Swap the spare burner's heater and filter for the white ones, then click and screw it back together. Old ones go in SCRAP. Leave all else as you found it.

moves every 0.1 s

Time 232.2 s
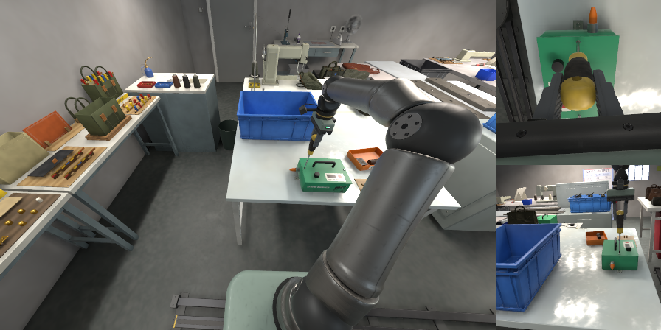C546 R573615394499600500484500599031e573540305

R500500501500445500500
R500502501500466500500
R499504500500492500500
R500504499500523500500
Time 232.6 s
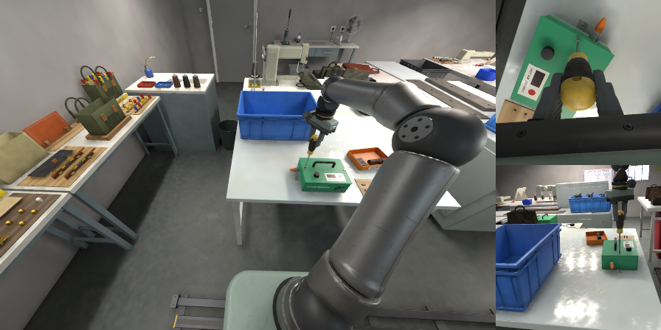C546 R573615395500600500452500587031e577542306

R500504500500547501500
R500503500500558500500
R500503500500560500500
R500503499500560500500
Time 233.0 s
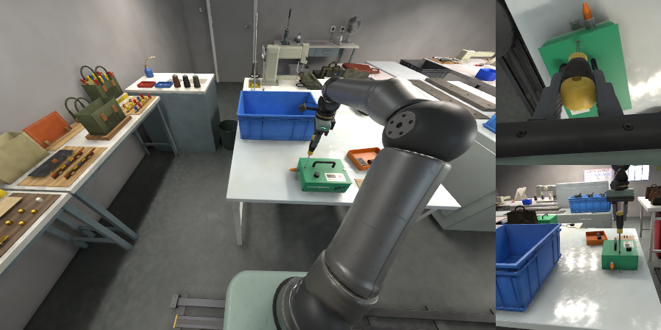C546 R574615394500600500534500594031e571539306

R500503499500560500500
R499503499500561500500
R499503500500560500500e490497502
R499503500500560500500
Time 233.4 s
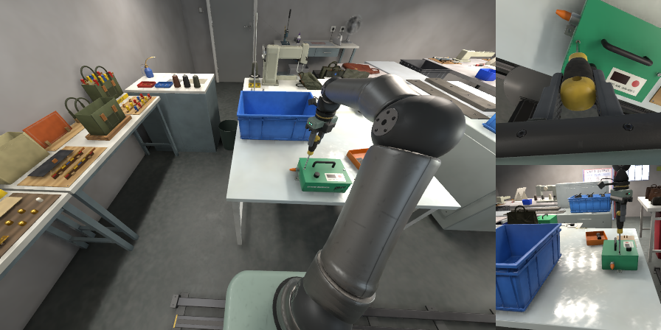C546 R573616394500600501590499543031e565537306

R500503500500560501500
R499503500500560500500
R499503500500560500500
R499503500500560500500
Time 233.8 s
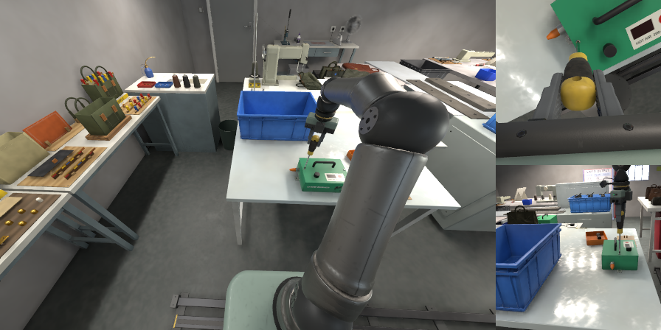C546 R573616394501600501584500446031e560536306

R499503500500561501500
R499503500500560501500
R499503500500560501500
R499503501500560500500
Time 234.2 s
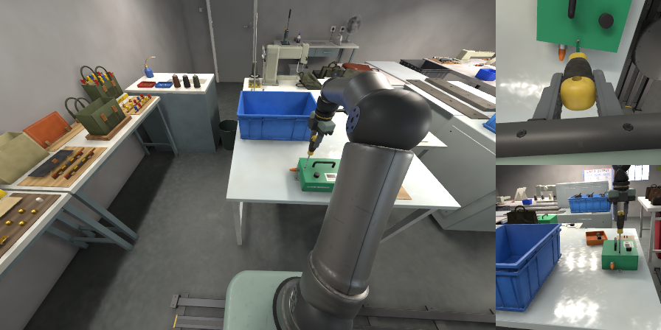C546 R573616394501600500511500401031e555536308

R499503501499560500500e493502504
R499503501500561501500
R500503500500560501500
R499503501500560500500
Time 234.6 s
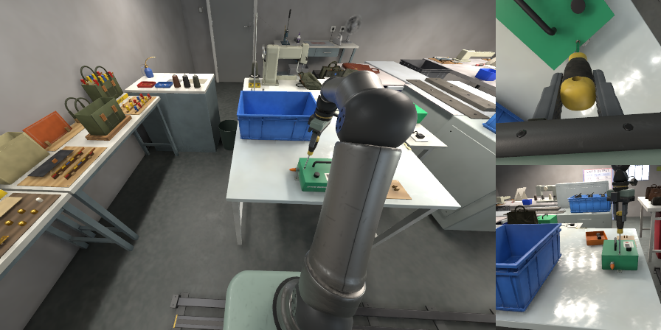C546 R573616394501600500429500430031e551536309

R499503501500556500500
R500503501500536501500
hold
hold
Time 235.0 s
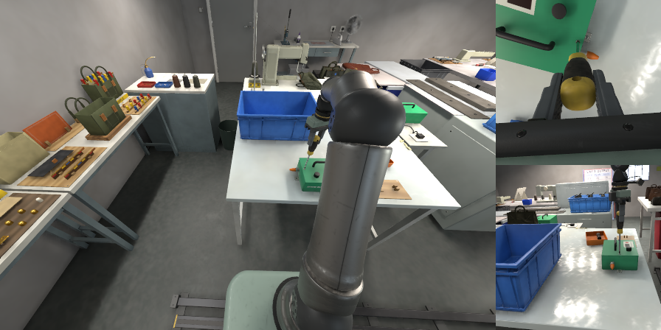C546 R573616395500600499406500465031e548537310

hold
R499500500
R499498500500497500500
R499497500500476500500
R499498499500453501500
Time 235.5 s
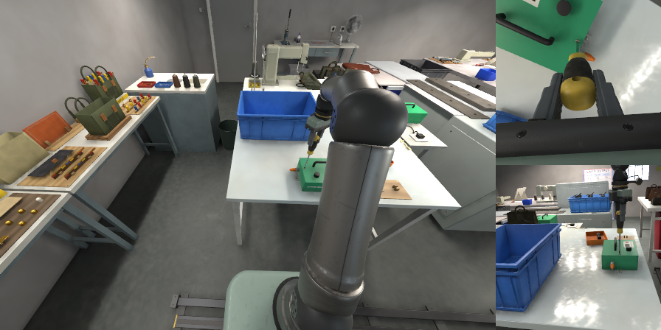C546 R573615394500600499418500442031e549536310

R500500499500443501500
R500500499500441500500
R500500499500442500500
R501499499500442501500
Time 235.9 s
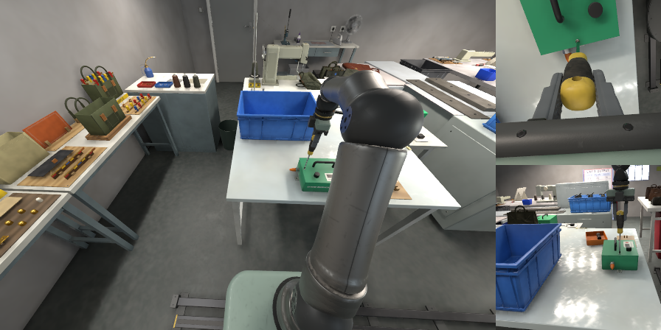C546 R573615394501600500493500400031e553536308

R501499499500441501500e514500496
R501500500500441500500
R501500500500441500500
R500500500500441500500
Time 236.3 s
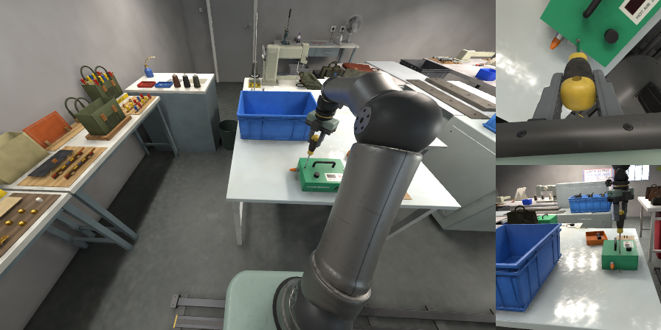C546 R573615394500600500574500432031e558536307

R501500500500441500500
R501500500500441500500
R500500501500441500500
R500500500500441500500
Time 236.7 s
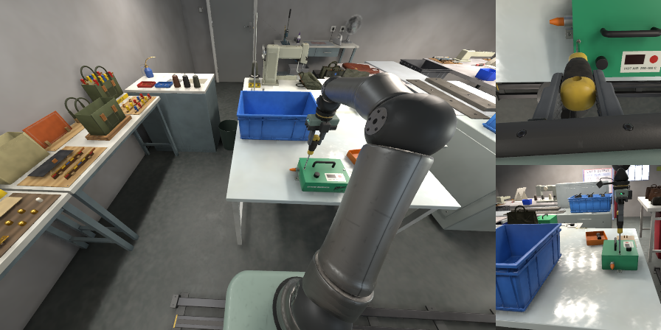C546 R573615394500600500599500516031e562537306

R501500500500441500500e515503498
R501499500500441500500
R501499501500442500500
R499500501500441500500
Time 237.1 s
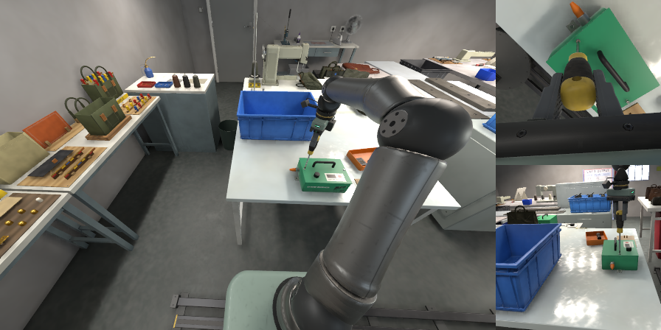C546 R573615394500600500559500581031e568538305

R499501501500441500500
R500500501500441500500
R500500501500441500500
R500500500500446501500e517507499
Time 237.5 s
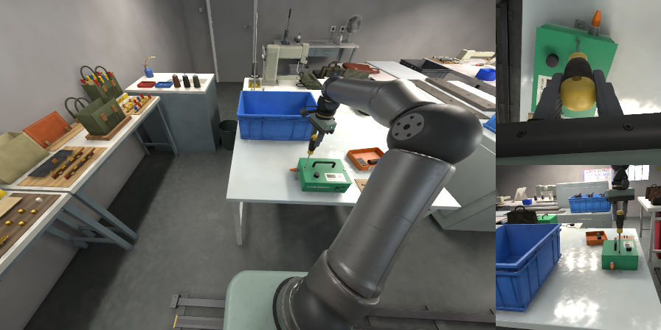C546 R573615395500600500474500596031e574540305

R499502500500466501500
R500505500500492500500
R499504500500522500500
R500504500500546500500
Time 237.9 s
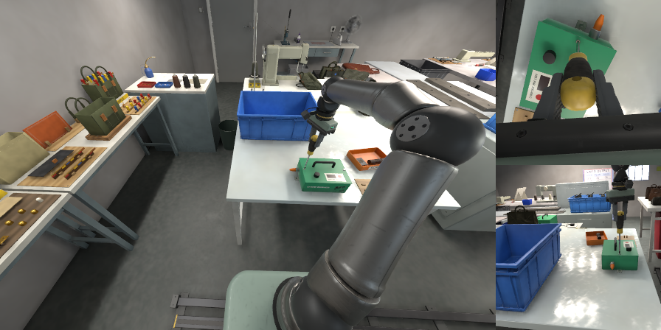C546 R573616395500600500459500591031e576541306

R500503500500557500500
R500503499500559500500
R500503499500559500500
R500503499500559500500
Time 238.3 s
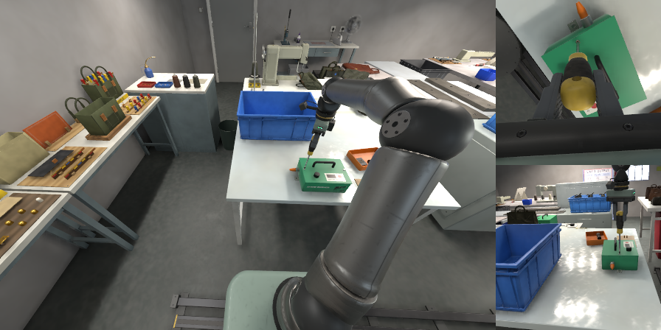C546 R573616394500600501552500586031e569538306

R500503499500559500500
R500503499500559500500
R499503500500559500500e491498502
R499503500499560500500
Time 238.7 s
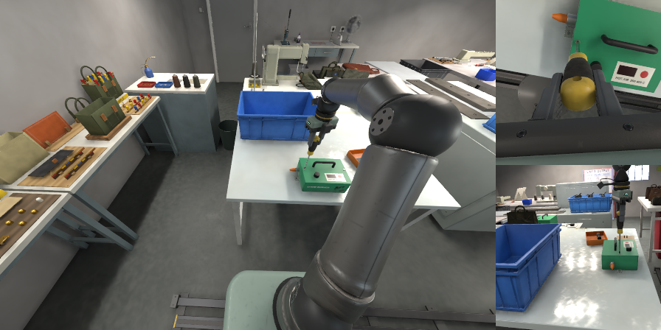C546 R573616394501600501599499516031e564537306

R500503500500560501500
R499503499500560501500
R499503500500561500500
R499503500499558500500
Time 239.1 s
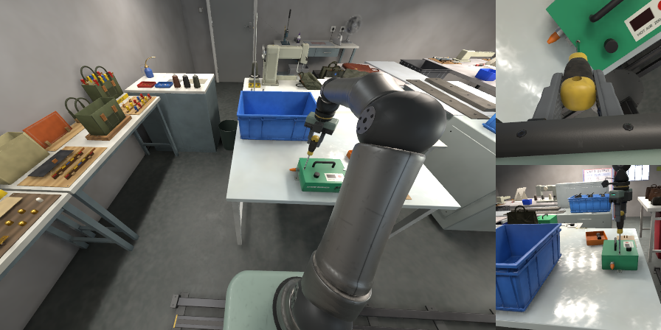C546 R573616394501600500577499436031e559536307

R500502500500537501500
R500502500500516501500
hold
hold
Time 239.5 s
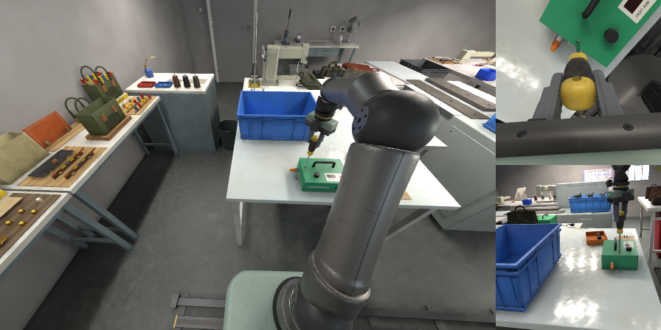C546 R573616394501600500563500422031e557536307

R500503499500502501500
R500502499500499501500
R500498500
R500493500499496500500
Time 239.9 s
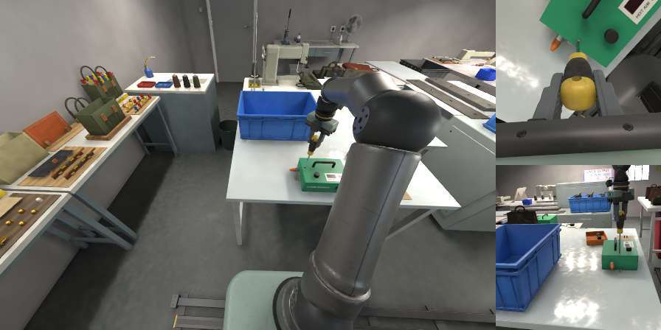C546 R573616394501600500564500423031e557536307

R505491500500477500500
R512492500500455500500
R522495499500446500500
R530497499500444500500
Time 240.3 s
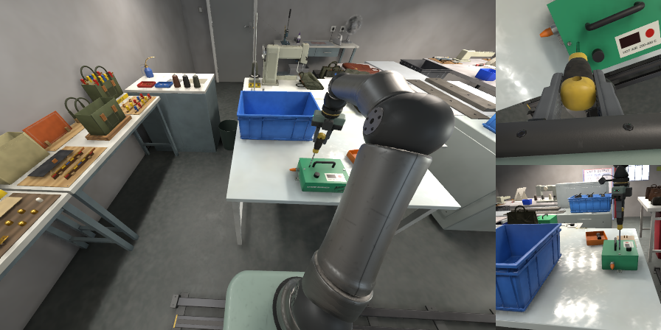C546 R580612394500600501598500479031e562536306

R538498499500444500500e528509499
R543499499500444500500
R546499499500445500500
R546499499500444500500
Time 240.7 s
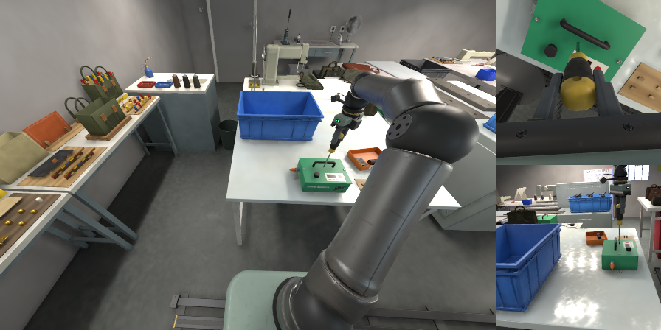C546 R599611394500600500580500559031e574541306

R546500500500444500500
R545500499500444500500
R539500499500444500500
R532501500501444500500
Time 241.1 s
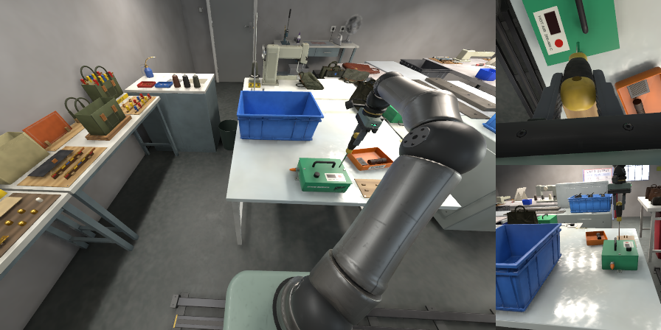C546 R617611393499600500508500600031e586549308

R523501500501444500500
R514501500500448500500
R506500500500467499500
hold
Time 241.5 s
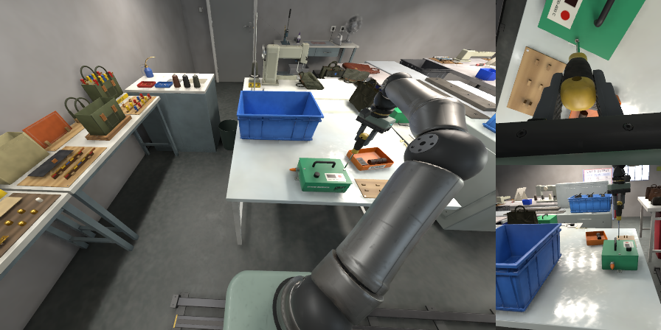C546 R623612393500600500450500587031e592554308

R500500500500498500500
hold
R500500500
hold
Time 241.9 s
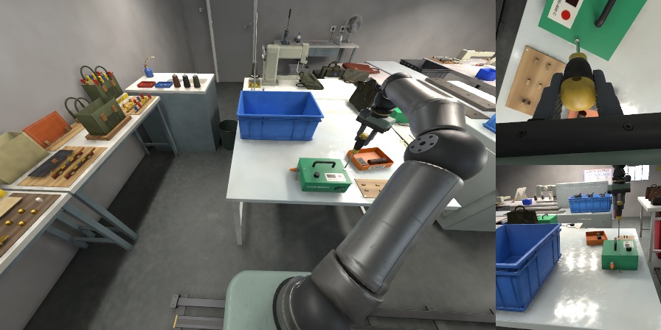C546 R623612394499600500449500586031e592554309

hold
R500503499
R500506498501500500500
R500506498
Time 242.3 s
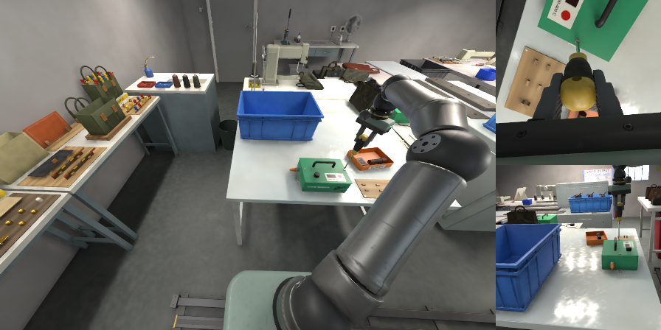C546 R623614393500600500449499586031e593553308

R500505499
R499505501
R500504500500503500500
R500504500500520500500
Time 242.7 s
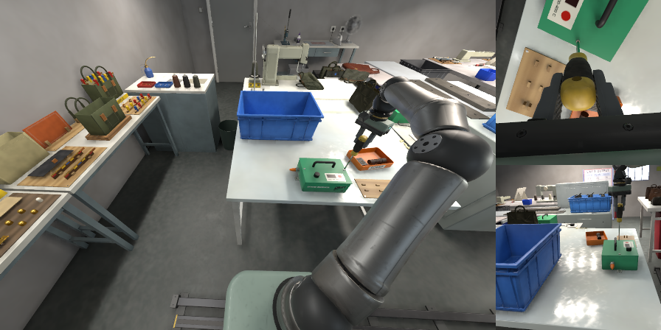C546 R623615393500600501455499589031e593553307

R500504500500539501500e497498501
R500504500500547500500e496498502
R500504500500549500500e493497503
R500504500500549500500
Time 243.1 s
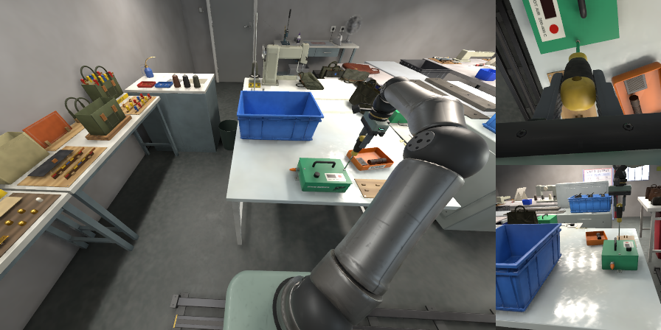C546 R623615393500600501523499597031e590552308

R500504500500549500500
R500504500500549500500
R500504500500549500500
R500504500500549500500
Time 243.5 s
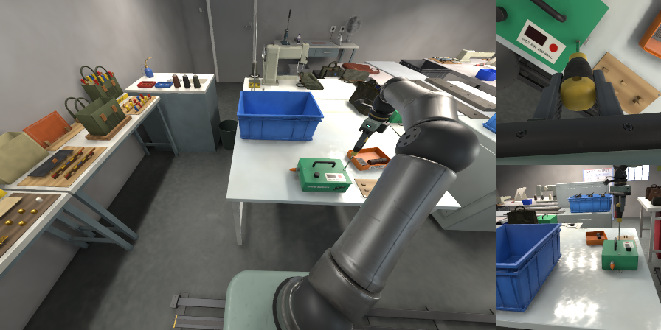C546 R623615393500600501582499557031e586550310

R500504500500546500500
R500504500499529500500
hold
R500504500500502500500
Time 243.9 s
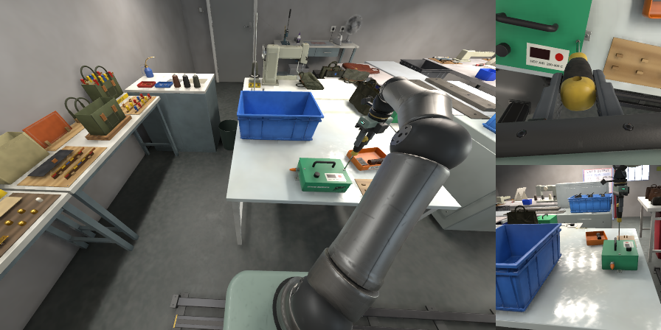C546 R623615393501600501597499525031e584549311

hold
hold
R500504500500525500500
R500504500500550500500
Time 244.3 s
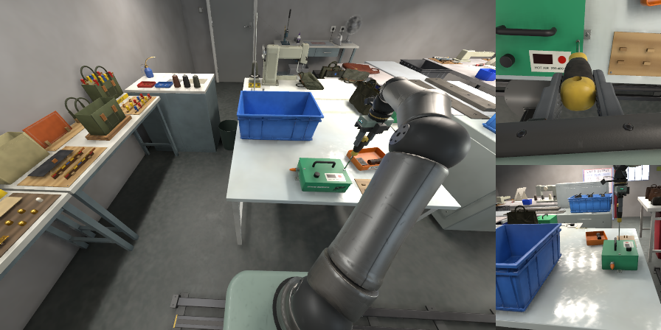C546 R623615393501600501600499499031e583549311

R499504500499558500500
R500504500499559501500
R500504500500560501500
R499504500499560500500e493500505
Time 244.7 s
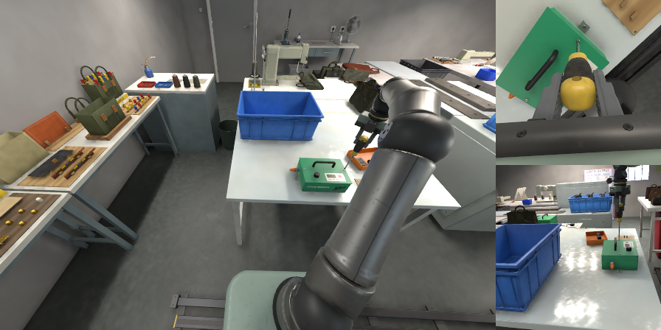C546 R623615393500600500562500422031e579548314

R498504500499560500500
R499504500500560500500
R499504500499559501500
R499504501499559501500
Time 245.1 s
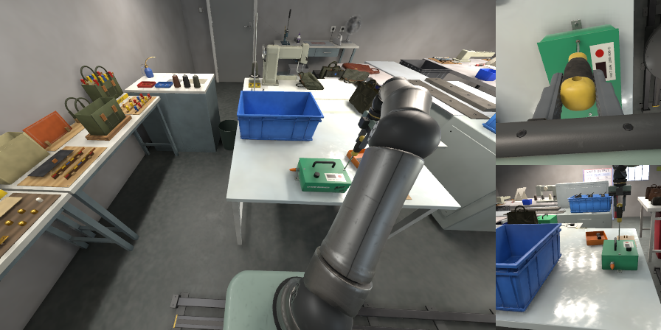C546 R622615393500600500478500402031e575548316

R499504501499560501500
R499504501500560500500
R499503500500559500500
R500503500500556501500
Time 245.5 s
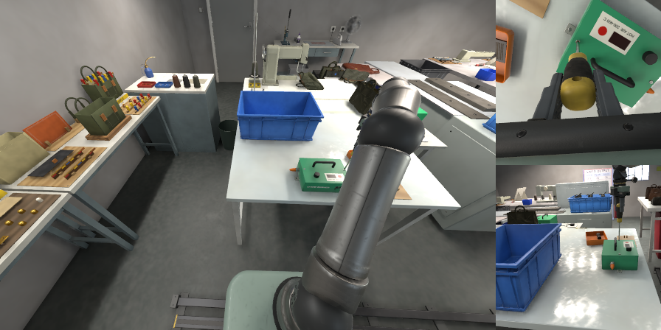C546 R622615393500600500410500456031e571549319

R500503501500535501500
hold
R499503500500502500500
R499503500
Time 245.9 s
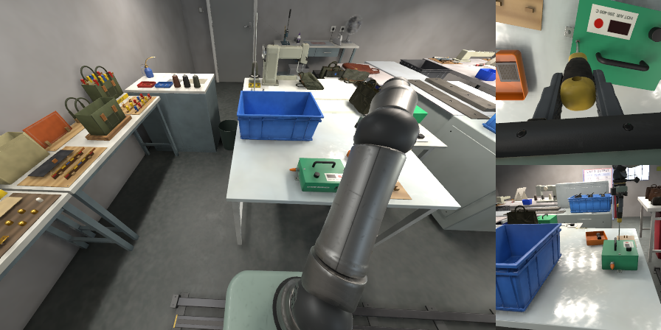C546 R622615393500600500403500475031e570549320

hold
hold
R500500501
R500498501499496501500
R499498500500475501500
